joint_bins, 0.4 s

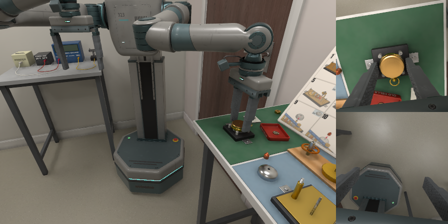R joints 94 30 -76 115 -81 102 -93, 512 -102 191, 0 0 -100, 0 -100 0, 128. L joints 84 -16 86 88 -84 -92 -140, 629 460 43, 0 0 -100, -93 -37 1, 55. Torso joints 689. Camera 1161 285 375, -87 -10 -49, -10 99 -2

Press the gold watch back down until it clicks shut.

128 128 128 128 128 128 128 255 131 128 126 128 125 125 128 110 128
